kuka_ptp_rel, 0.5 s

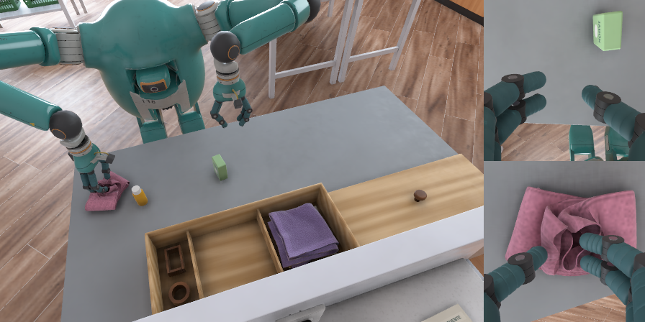R joints 134 75 -123 123 99 -58 88, 423 -227 53, 0 0 -100, 92 -39 0, 29, tips 0 -24 145, 12 22 146, -12 22 146. L joints 118 78 -79 120 -73 88 -22, 427 194 171, 0 0 -100, 0 -100 0, 32, tips 0 25 146, 12 -25 147, -12 -24 146. Torso joints 410. Base. Camera 1089 50 767, -64 16 -75, 30 95 -5

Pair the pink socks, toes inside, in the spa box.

R: PTP_REL {A1 0.13, A2 0.14, A3 -0.07, A4 1.82, A5 -1.04, A6 0.20, A7 1.95}
R: GRIP(33.9)
R: SET_thumb({thumb_x 0.0, thumb_y 1.2, thumb_z 0.2})
R: SET_index({index_x 0.0, index_y -1.7, index_z 0.3})
R: SET_middle({middle_x 0.0, middle_y -1.5, middle_z 0.3})
L: GRIP(32.3)
